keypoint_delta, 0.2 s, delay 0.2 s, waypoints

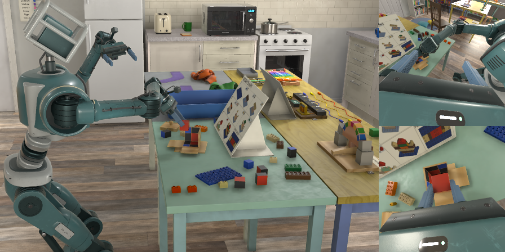R -27 674 2019, 62 78 -7, -12 1 -99, 39. L -297 420 2135, 54 36 -76, -83 9 -54, 110. Base. Camera 797, 0 32 95, 100 -1 0

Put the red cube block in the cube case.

R508518501500500494502500508 B499500500
